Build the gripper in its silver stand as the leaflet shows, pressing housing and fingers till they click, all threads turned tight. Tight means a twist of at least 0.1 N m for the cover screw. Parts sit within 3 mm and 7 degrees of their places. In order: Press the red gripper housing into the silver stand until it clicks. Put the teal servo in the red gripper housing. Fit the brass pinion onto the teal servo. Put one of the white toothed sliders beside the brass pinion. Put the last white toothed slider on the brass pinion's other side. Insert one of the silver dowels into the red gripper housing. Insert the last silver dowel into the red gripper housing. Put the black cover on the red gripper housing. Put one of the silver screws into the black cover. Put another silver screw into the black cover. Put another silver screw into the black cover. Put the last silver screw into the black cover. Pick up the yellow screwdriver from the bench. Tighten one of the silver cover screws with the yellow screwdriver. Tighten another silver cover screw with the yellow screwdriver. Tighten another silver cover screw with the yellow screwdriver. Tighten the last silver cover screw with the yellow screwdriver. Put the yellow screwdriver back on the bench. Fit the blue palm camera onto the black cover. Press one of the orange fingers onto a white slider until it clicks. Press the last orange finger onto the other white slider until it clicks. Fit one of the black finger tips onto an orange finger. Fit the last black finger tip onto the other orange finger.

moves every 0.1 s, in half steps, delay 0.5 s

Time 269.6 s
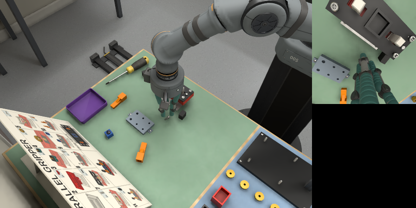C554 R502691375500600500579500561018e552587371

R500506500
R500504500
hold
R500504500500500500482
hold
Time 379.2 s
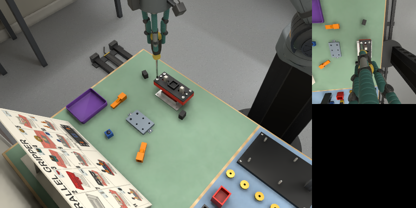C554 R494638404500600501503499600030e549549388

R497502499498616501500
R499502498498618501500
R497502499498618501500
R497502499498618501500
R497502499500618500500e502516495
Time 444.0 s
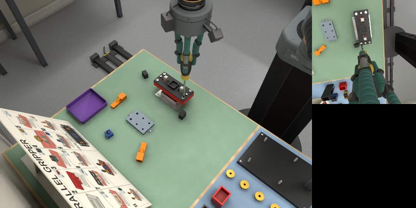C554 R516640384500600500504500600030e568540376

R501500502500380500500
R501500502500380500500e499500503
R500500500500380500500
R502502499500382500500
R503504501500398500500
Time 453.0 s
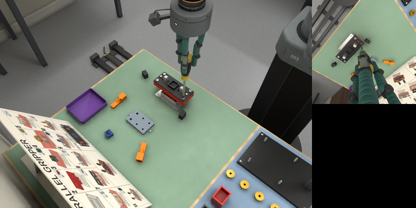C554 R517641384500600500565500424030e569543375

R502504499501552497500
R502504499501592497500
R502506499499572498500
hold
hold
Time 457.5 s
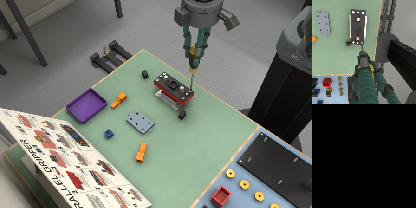C554 R523639390500600500498500600030e574538377

R501510502501620497500
R502510504501620497500
R503510503501618497500
R503510503501618497500
R504510500501620497500
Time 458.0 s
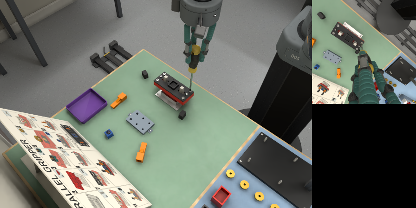C554 R523639391500600500585501552030e573539377

R504510500501612497500
R502510499501570497500
hold
hold
hold
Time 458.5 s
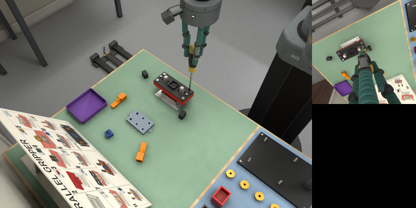C554 R523639391499600500586500448030e573540377

R500498500499494498500
R498488501499482498500
R497486499502442499500
R503492497500404500500
R508496492500386500500e508502494
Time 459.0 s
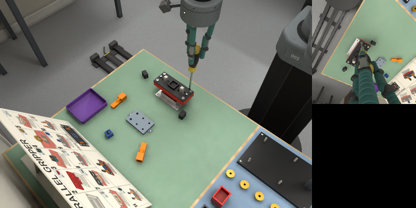C554 R523639391499600500557501418030e574540377

R511498491500382500500
R517498489500382500500
R519496488500382500500
R519496488500382500500
R518496486500382500500
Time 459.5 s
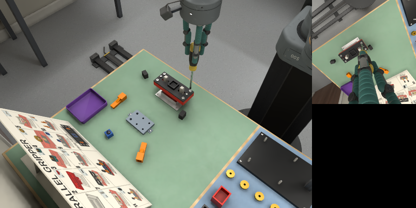C554 R523637391500600500590500456030e574540377

R518496486500382500500
R515496489500382500500
R512498493499382498500
R509500496499388498500
R504500498500430500500
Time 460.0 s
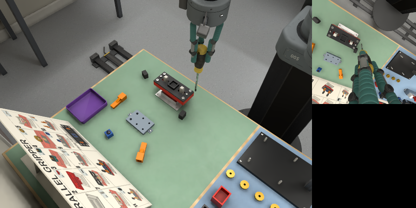C554 R527636388500600501580500560030e579538375

R502500499500474500500
hold
hold
hold
hold
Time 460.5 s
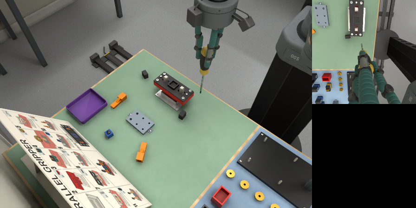C554 R531636385500600500488500599030e582537374

R485502511500504500500
R468504522500506500500
R460508528500508500500
R464508524500508500500
R479508513499508503500
R493508503499508503500
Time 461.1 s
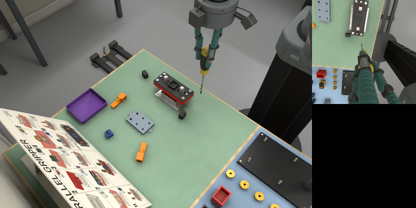C554 R531636385500600500484500599030e582537374

R500512500
R500514500500510500500
R500510500500548500500
R500504500500592500500
R500504500500614500500
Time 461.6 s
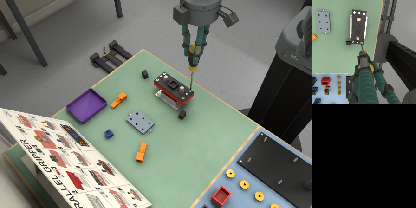C554 R523638391500600500491500600030e573539377

R501504502499616498500
R501504502499618498500
R501504502500618500500
R503504501500618500500
R501504502500618500500
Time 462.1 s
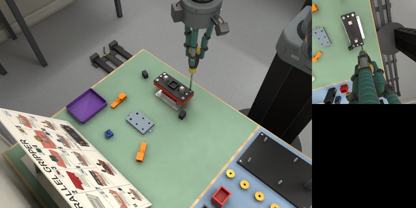C554 R523640391500600500537500593030e573539377

R500504500499618498500
R500504500499618498500
R503504501500618500500
R502504499502610499500
R500504500502570499500
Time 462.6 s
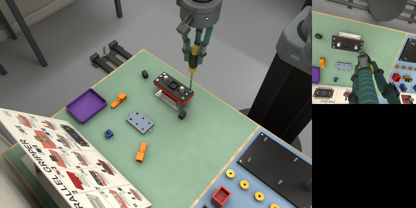C554 R523640391500600500599500510030e573540377

hold
R501504502500504500500
hold
hold
R500500500502494499500
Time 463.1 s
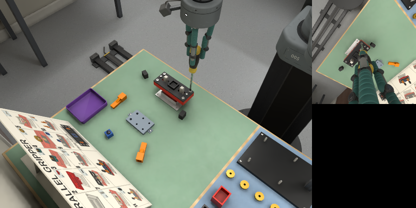C554 R523640391500600500560500420030e573541377

R500496500502480499500
R498494501500442500500
R499496503500404500500
R498500501500386500500e500502500
R497500499500382500500
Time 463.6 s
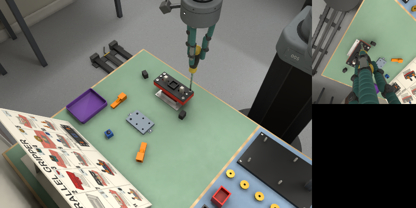C554 R523640391500600500556500417030e574541377

R499498498500382500500
R499498498500382500500
R500500500498380501500
R499500498498380501500
R499500498500382500500
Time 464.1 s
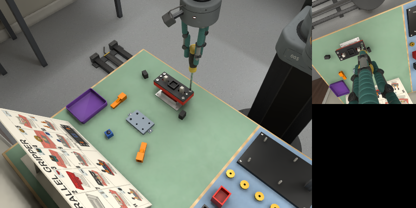C554 R523640391501600500597500476030e573540377

R502500499500382500500
R502500499500380500500
R500500500498380501500
R502500499500382500500
R500500500500382500500
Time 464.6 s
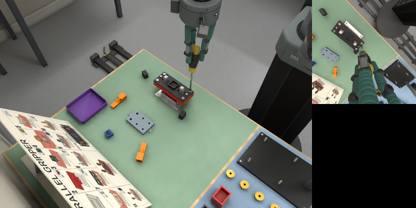C554 R522639391500600500565500576030e573540377

R502500499500380500500e501500497
R502500499500380500500
R502498499500382500500
R503500501500382500500
R501500502500380500500
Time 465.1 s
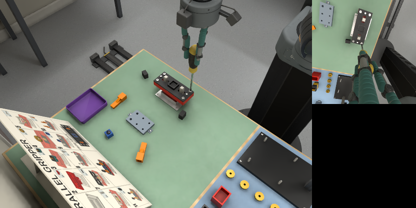C554 R523639391500600500462500592030e573538378

R501500502500380500500
R503504501500380500500
R501506502500398500500
R500508500500480500500
R499510498500568500500
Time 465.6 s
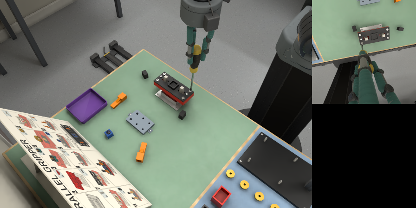C554 R523639391501600500400501507030e573538378

R498510496500612500500
R499510498500622500500
R497510499499624498500
R497510499500624500500
R497510499502624499500
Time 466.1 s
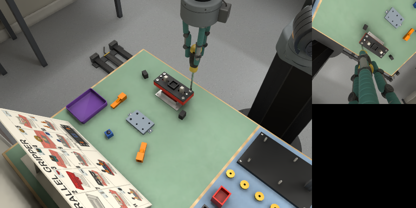C554 R523639391501600500415500447030e572537380

R498510501502624499500
R497510503500624500500
R499510503500622500500
R499510503502622499500
R499510503502624499500
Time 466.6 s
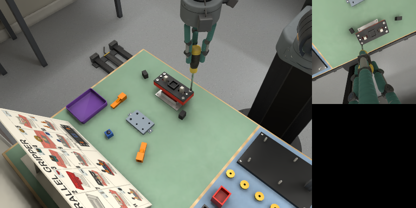C554 R523639390500600500415500552030e573538379

R499510503501624497500
R502510504501622497500
R502510504501622497500
R503510503501624497500
R503510501503624497500
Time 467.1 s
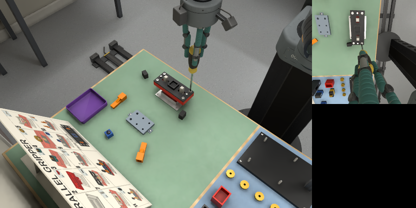C554 R523639390500600499510501600030e573539378

R503510501501624497500e502510495
R503510501501624497500e500512496
R504510500501624497500
R504510500501622497500
R504510500499614498500
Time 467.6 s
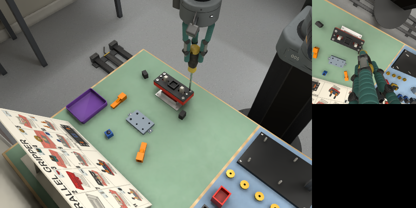C554 R522639391499600500594501535030e573539378

R502510499499574498500
hold
R499510498500506496500
hold
hold
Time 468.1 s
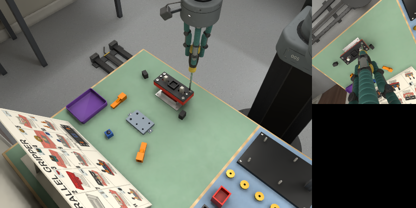C554 R523639391500600500573501432030e574541377

R503498501500496500500
R501488502499482498500
R501486502500444500500
R502492499500404500500
R508496494500386500500
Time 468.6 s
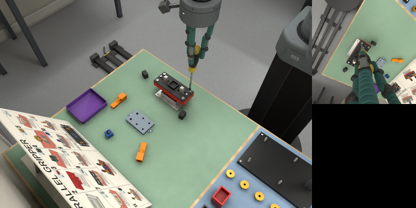C554 R523639391500600501557500418030e573541377

R511496491500382500500
R514498487498382501500
R514498487498382501500
R515496489500382500500
R516496487500382500500
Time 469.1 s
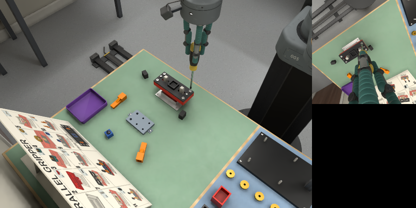C554 R523637391501600501590500456030e574540377

R516498487500382500500
R515498489500380500500
R512498493499380498500
R508498494499390498500
R503500497500432500500
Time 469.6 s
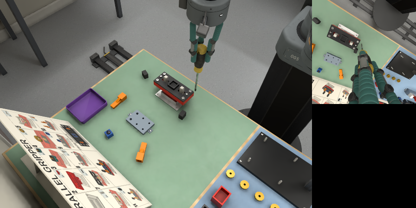C554 R527637388500600501580500560030e578538375

R500500500500474500500
hold
hold
R487502510500502500500
R471504519500506500500
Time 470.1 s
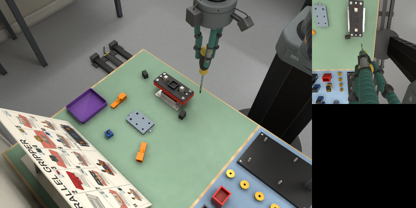C554 R530636386500600500489500599030e581537374

R464506524500506500500
R466508523501506502500
R479510513501506502500e482512503
R493510503499506503500
R502514499501504502500
